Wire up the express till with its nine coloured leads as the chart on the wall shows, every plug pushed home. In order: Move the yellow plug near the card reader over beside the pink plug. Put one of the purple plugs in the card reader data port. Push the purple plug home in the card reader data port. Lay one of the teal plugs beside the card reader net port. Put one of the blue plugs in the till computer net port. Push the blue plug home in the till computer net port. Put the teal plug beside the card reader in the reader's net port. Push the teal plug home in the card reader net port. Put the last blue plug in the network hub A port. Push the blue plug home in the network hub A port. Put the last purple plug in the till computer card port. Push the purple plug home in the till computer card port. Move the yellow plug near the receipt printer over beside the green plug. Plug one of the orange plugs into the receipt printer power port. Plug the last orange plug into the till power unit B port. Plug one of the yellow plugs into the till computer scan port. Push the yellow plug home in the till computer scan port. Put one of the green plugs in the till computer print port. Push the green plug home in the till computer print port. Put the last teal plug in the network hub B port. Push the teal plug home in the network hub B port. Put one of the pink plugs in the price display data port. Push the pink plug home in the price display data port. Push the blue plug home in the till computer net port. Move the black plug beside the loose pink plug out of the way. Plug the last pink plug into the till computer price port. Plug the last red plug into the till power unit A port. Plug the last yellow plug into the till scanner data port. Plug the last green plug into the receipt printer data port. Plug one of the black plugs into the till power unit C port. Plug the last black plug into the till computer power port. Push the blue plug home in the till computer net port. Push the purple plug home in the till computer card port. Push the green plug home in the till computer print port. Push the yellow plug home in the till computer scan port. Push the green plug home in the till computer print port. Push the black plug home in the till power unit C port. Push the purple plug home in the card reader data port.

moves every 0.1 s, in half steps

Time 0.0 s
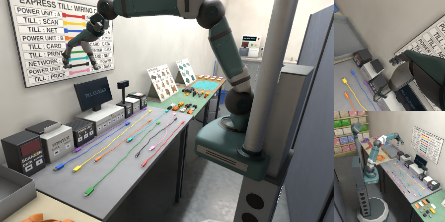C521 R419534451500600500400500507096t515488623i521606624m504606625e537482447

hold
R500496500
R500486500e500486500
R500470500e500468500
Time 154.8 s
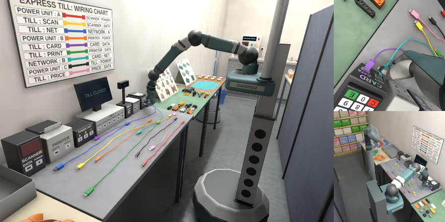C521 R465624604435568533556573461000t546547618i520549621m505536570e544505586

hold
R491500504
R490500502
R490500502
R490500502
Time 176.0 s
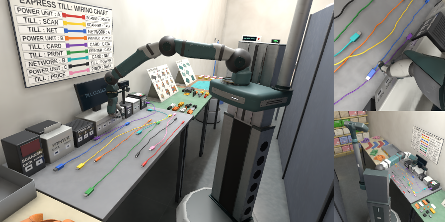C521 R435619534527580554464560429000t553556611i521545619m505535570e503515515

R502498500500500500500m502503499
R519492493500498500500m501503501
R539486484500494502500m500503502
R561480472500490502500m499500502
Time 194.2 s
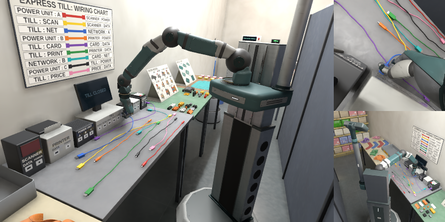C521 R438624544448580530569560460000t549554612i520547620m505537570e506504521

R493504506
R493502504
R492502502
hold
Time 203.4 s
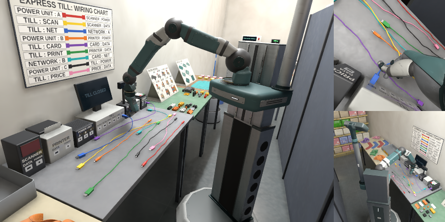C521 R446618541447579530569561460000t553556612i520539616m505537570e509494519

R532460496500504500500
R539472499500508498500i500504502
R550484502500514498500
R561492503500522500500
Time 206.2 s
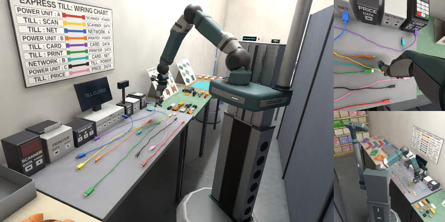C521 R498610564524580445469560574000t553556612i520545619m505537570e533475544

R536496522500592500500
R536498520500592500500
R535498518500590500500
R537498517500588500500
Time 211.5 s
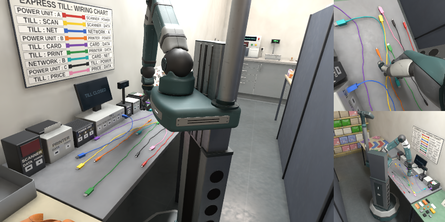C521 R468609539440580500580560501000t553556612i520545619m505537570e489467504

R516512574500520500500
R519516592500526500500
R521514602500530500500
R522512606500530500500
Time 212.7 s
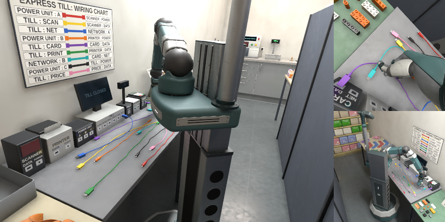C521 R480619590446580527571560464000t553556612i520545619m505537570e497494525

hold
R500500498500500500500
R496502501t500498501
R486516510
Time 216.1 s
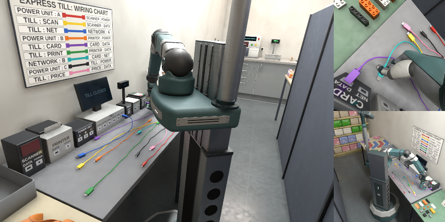C521 R473628597446580526572560465000t549547617i521545619m505537570e493507528

R500484500
hold
hold
hold
R503488497500498500500
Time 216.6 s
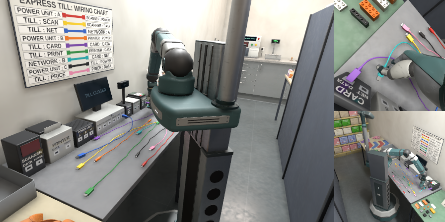C521 R473627597446580526572560465000t549547617i521545619m505537570e493506528

R506480499
R500480506496504499500
R491488513491510498500
R482494519487512497500
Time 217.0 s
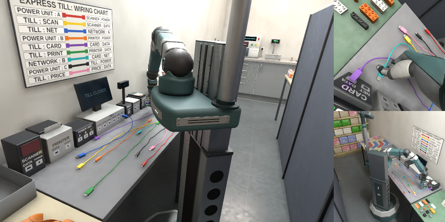C521 R473623598447581525571558462000t549547617i521545619m505537570e493505528

R478498520484514496500
R479498522486514495500
R480498519488512495500
R488498511
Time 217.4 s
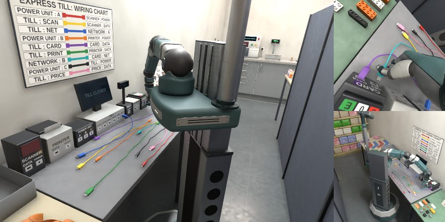C521 R469623601452585522569552450000t549547617i521545619m505537570e491517529

R497500503498502499500
hold
hold
R495500503
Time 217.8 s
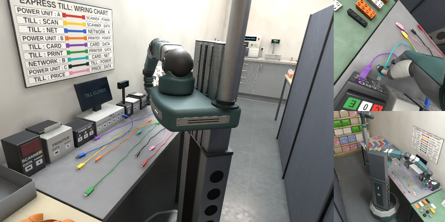C521 R468623602453586520569550448000t549547617i521545619m505537570e490518529

R489500505502502500500
R487500505
R490500502
R492500502
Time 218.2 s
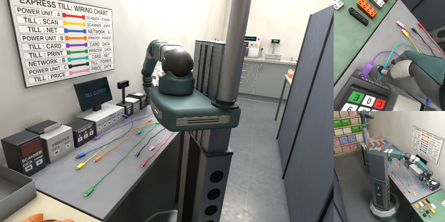C521 R466623603453586521568550447000t549547617i521545619m505537570e489520529

hold
R496500501
R496500501
R496500501
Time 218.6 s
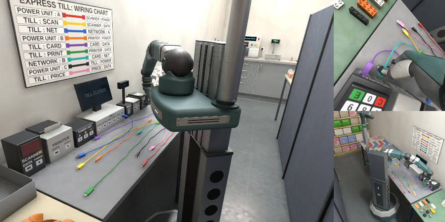C521 R465623603453586522568550447000t549547617i521545619m505537570e489521529

hold
R497502503
R497502505
hold
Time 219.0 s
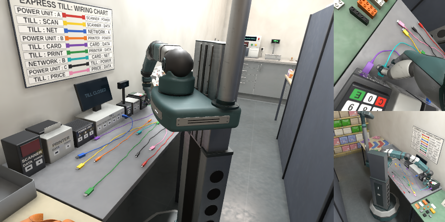C521 R465623604454586522568550447000t549547617i521546619m505537570e489521529

R497502505
R497502503
hold
hold
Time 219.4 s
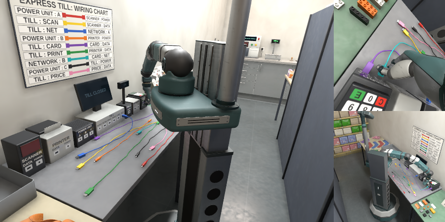C521 R465623604453586522568550447000t549547617i521546619m505537570e489522529

R494502500500502500500
R491502498500506500500
hold
R494502501
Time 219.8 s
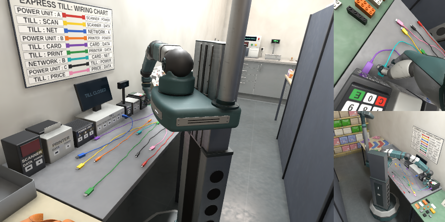C521 R465623603455586523567550445000t549548617i521546619m505537570e488521529

R495502505500500500500
R496502507
R498502507
R495502505
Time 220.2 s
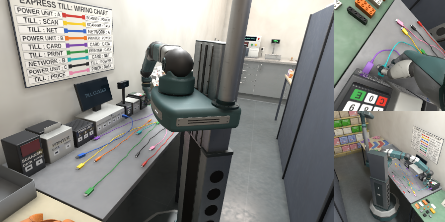C521 R465623604455586523567550445000t549548617i521546619m505537570e488522529

R495502503
R492502500
hold
hold
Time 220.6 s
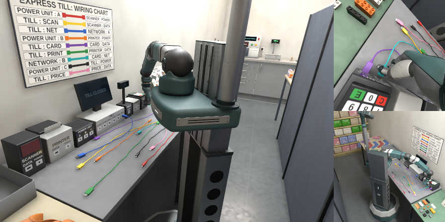C521 R465623603455586523567550445000t549548617i521546619m505537570e488522529

R495502503
hold
hold
R495502503504498501500
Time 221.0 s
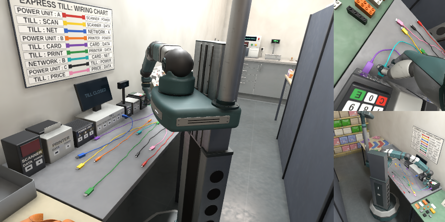C521 R465624604455586523567550445000t549548617i521546619m505537570e488522529

R495502503509498502500
R497504503511498503500
R497504503511498503500
R495504503511498503500
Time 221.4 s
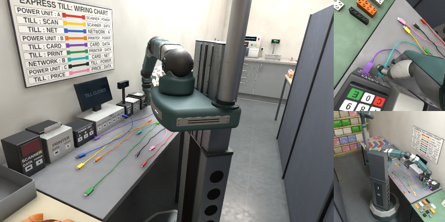C521 R465624604453583529566556450000t549548617i521546619m505537570e488516529

R495502503511500503500
R495502503511500503500
R495502503509498502500
R495500503507498502500
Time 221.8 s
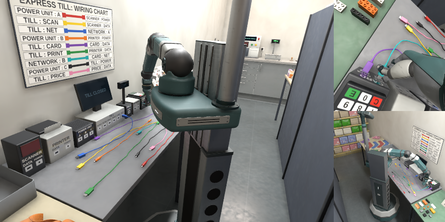C521 R465624603451580534565560453000t549548617i521546619m505537570e489512528

R493500504
R491500504
R491498504
R491498506
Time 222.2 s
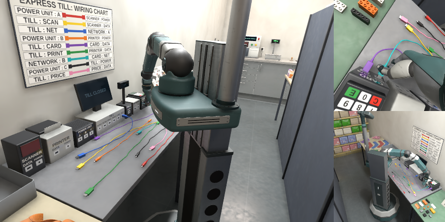C521 R464624603451580535565560454000t549549616i521546619m505537570e489511528

R492500510
R492502510
R490502509
hold
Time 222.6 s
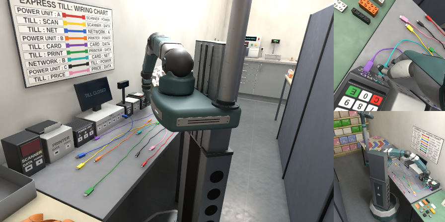C521 R464624604451580535565560454000t549549616i521546619m505537570e488512528

R491502506
hold
R493500506
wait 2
R497500503
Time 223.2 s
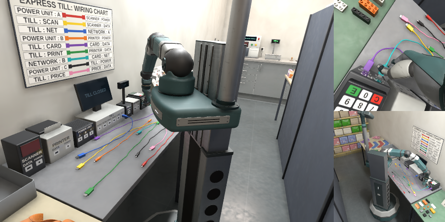C521 R464624604451580535565560454000t549549616i521546619m505537570e488512528

R500500502
R500500502
hold
hold
R499500502500500500500t502500500
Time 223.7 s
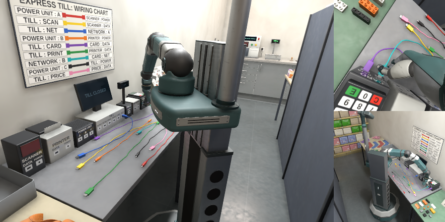C521 R464624604451580535565561454000t549548617i521545619m505537570e488511528

hold
hold
Rt502501499
Rt503501498
R500498500t503501498i500499499
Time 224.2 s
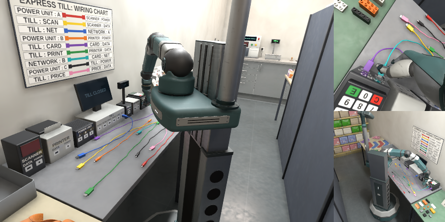C521 R464624604451580535565561454000t554549615i521543618m505537570e488512528

Rt504501498i500498499
Rt504500498
Rt504500498
Rt504500498
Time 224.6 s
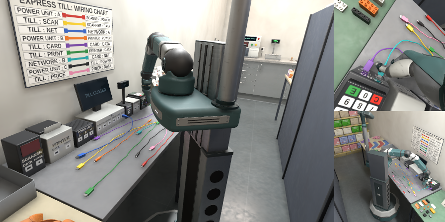C521 R464624604451580535565561454000t558549613i521542617m505537570e488511528

Rt504501499
Rt504501499
R500500500t504501498
R501500496
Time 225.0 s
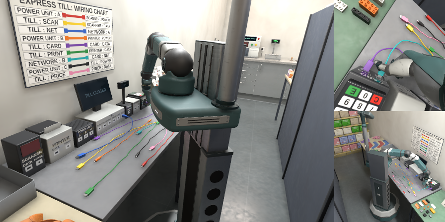C521 R464624604451580535565561454000t563550611i521542617m505537570e488511528

R502500491
R512500489
R520502489
R526502489
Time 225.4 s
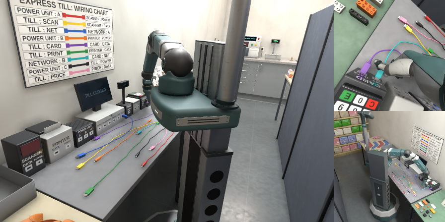C521 R466624602451580535565561454000t565550610i521542617m505537570e489509528

R527502491
R526502496
R521502501
R513502501
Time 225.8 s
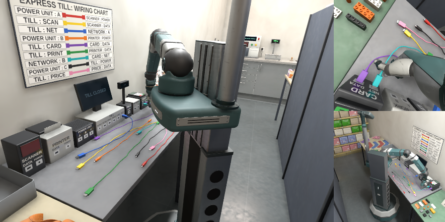C521 R471625601451580535565561454000t565550610i521542617m505537570e492507528

hold
R500500500
hold
Rt492504502i500504503
Rt488506502
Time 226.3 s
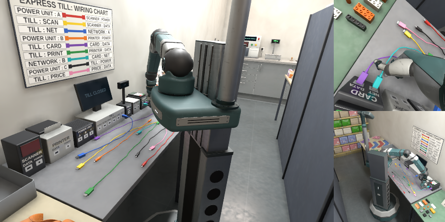C521 R472625601451580535565561454000t564550610i521542617m505537570e492507528

Rt489506501i500503502
hold
hold
hold
hold
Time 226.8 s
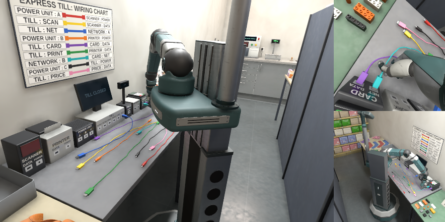C521 R472625601451580535565561454000t552557611i521545619m505537570e492507528

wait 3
R497500505
R494500510
R494500508
R493500506
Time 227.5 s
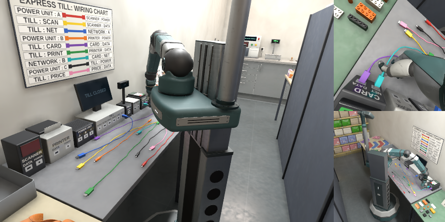C521 R471625602451580535565560454000t552557611i521545619m505537570e492509528

R493498504
R492498502
R492498502i499499500
R490498502
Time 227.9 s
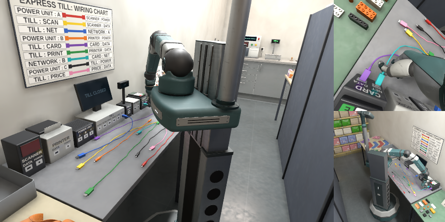C521 R470625602451580535565560454000t552557611i521547620m505537570e491509528

R488496503i499496498
R487496505i500493497
R485496508i500489494
R486498510i499485492
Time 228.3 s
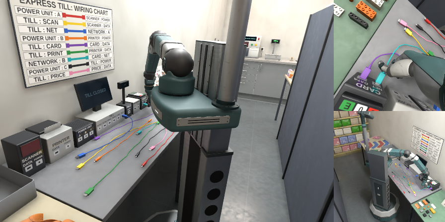C521 R469624602451580535565560454000t552557611i520550622m505537570e491509528

R484498512i498481489
R483496513i497479486
Ri494478485
Ri495478484
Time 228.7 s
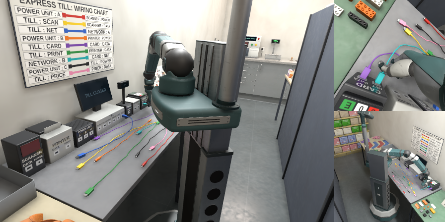C521 R469624602451580535565560453000t552557611i522548621m505537570e490510528

Ri497478484
Ri498479485
Ri500479486
R482496511i502480488
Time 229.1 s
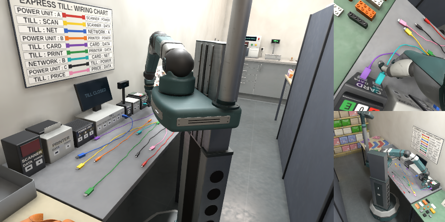C521 R469624602451580535565560453000t552557611i520546619m505537570e490510528

Ri502481489
R496506501i499500501
R504506499i498513509
R506504500i499515510
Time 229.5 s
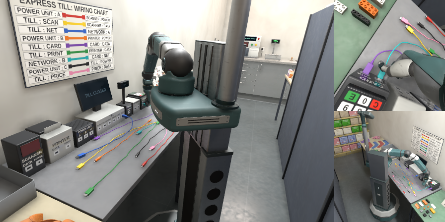C521 R466624604451580535565561454000t552557611i520530610m505537570e489511528

R505502503i501512507
Ri502515508
R500498502i503516507
R498498499i503517506
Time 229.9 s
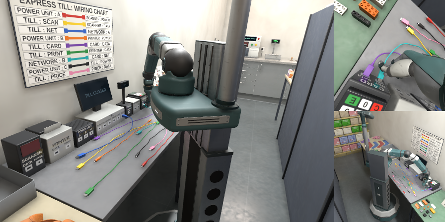C521 R467624604451580535565561454000t552557611i521546620m505537570e490511528

Ri502514505
R498506499i500510503
R498508499i498505503
Ri498494499
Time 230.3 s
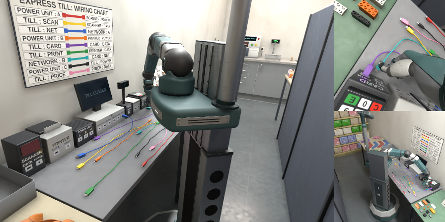C521 R467625604451580535565561454000t552557611i521557624m505537570e490511528

Ri499489497
Ri500491496
Ri500495497
R507496496
